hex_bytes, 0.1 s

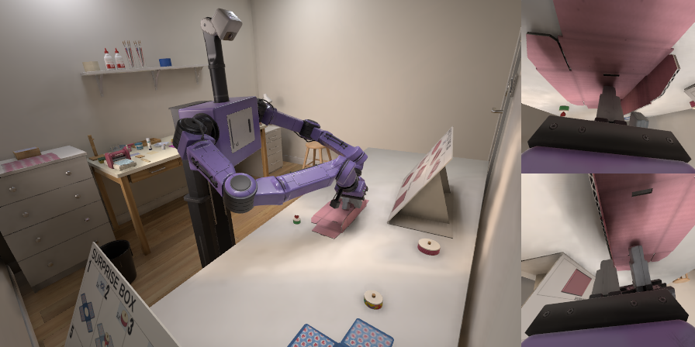R 316 493 847, 42 83 38, -75 8 66, 0. L 286 532 892, -32 78 -53, 75 -14 -65, 0. Camera 552, -3 37 93, 100 9 0

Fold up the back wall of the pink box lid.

834839811800800801FEA7FF800801800800801FF5
